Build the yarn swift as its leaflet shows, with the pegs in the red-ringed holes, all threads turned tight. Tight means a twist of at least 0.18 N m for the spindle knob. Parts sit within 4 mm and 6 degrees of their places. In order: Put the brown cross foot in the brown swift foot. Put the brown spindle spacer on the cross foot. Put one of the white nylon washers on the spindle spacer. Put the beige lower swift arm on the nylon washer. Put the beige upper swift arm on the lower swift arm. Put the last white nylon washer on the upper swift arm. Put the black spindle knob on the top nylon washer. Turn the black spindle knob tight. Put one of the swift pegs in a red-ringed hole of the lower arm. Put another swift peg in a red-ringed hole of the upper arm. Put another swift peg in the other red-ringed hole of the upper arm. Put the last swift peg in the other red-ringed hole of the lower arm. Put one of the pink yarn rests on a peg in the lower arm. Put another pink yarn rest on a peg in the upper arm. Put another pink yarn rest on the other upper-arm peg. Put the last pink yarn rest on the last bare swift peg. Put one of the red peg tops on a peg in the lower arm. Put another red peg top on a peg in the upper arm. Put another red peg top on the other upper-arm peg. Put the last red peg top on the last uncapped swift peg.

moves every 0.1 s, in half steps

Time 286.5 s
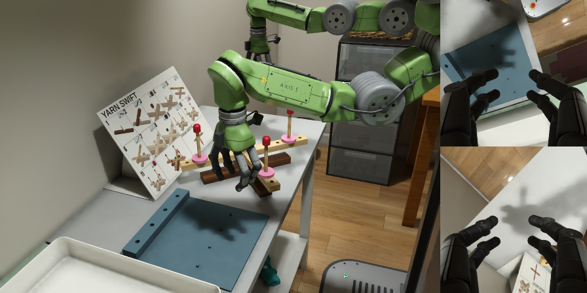C530 R532629608500600500542500409045t519470647i518530647m482530646r482470646e594569561 L505630439500600500567500426044t518530647i518470646m482470646r482530646e580586441

L503500499
hold
hold
hold
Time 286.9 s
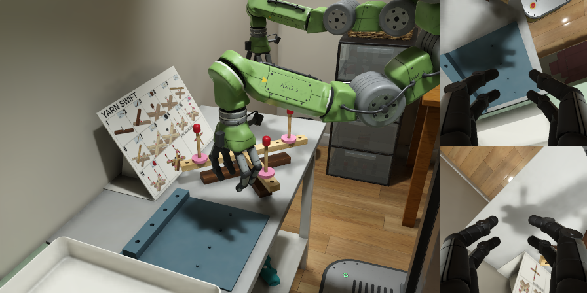C530 R532629608500600500542500409045t519470647i518530647m482530646r482470646e594569562 L505630439500600500567500426044t519530647i518470646m482470646r482530646e580586441

hold
hold
hold
hold
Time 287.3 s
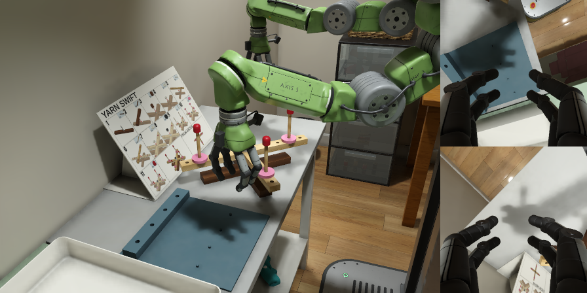C530 R532629608500600500542500409045t519470647i518530647m482530646r482470646e594569561 L505630439500600500567500426044t519530647i518470646m482470646r482530646e580586441

hold
hold
hold
hold
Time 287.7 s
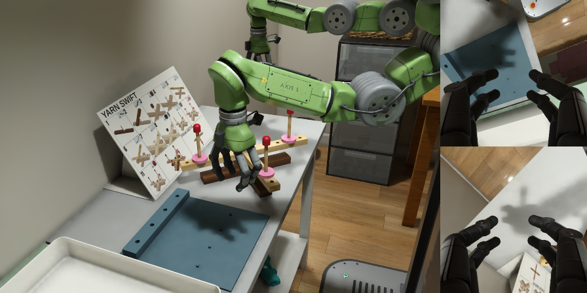C530 R532629608500600500542500409045t519470647i518530647m482530646r482470646e594569561 L505630439500600500567500426044t519530647i518470646m482470646r482530646e580586441

done
